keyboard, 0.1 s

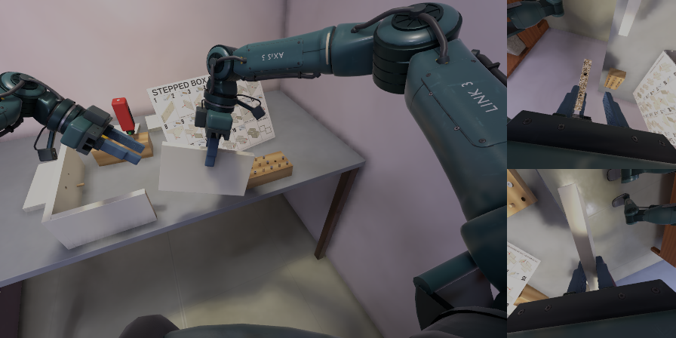R -103 351 427, -25 94 -23, 23 -17 -96, 18. L -260 324 414, 74 67 6, -24 18 96, 45. Base. Head -22 42. Camera 577, 0 67 74, 100 0 0

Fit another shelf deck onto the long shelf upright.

R> d2 r3 s1 x17
